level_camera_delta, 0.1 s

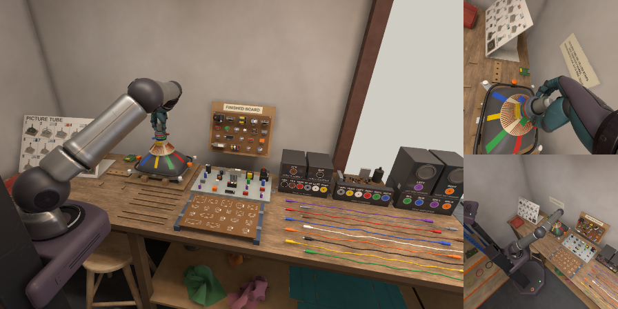R -335 452 1110, 0 100 0, -73 0 68, 41, tips 14 17 124, 25 73 125, 6 73 125, -10 41 59, -21 40 53. Base. Camera 708, 1 46 89, 100 -3 0

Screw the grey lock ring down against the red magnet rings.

R501518499500511500485t503533491i497482496m500484495r500500500l500500499 B500500500
